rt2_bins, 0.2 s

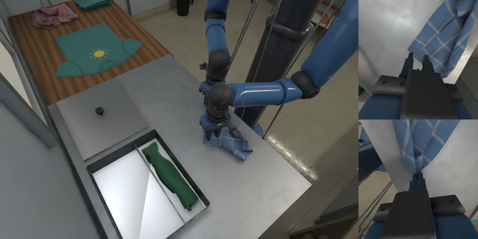R 263 -75 34, 7 -1 -100, 98 -18 7, 2. L 388 46 50, -4 2 -100, -92 38 4, 27. Base. Camera 787 235 729, -43 -39 -81, -69 72 2

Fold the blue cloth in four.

0 128 128 128 128 128 128 254 139 117 113 129 131 121 183 128 128 128
